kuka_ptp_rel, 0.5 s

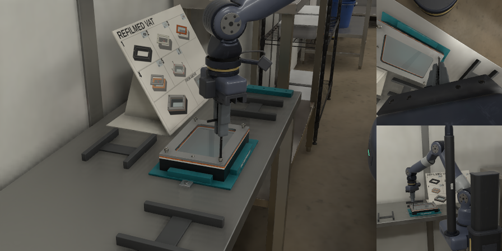R joints -36 41 75 0 63 170, 473 298 982, 0 1 -100, -71 70 0, 4. Torso joints 533. Base. Camera 220 1150 1382, 33 -85 -40, -94 -35 -1

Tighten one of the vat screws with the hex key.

PTP_REL {A1 -0.10, A2 -1.06, A3 -0.44, A4 -0.17, A5 1.06, A6 -28.37}
GRIP(0.0)
